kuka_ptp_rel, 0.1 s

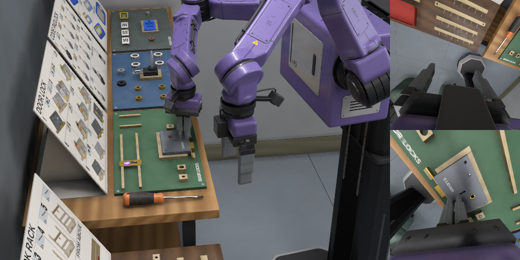R joints 86 41 82 113 -67 -98 -138, 435 -106 33, 0 0 -100, 87 -48 0, 8. L joints 158 -15 -34 106 48 -77 -19, 446 381 243, 0 0 -100, 0 -100 0, 94. Torso joints 748. Base. Camera 818 1435 993, -22 -83 -51, -96 27 -1

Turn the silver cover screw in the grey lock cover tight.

R: PTP_REL {A1 1.12, A2 -0.12, A3 -1.11, A4 0.03, A5 0.31, A6 0.95, A7 12.39}
R: GRIP(0.0)
L: PTP_REL {A1 0.05, A2 -0.03, A3 0.00, A4 -0.04, A5 0.01, A6 -0.11, A7 0.08}
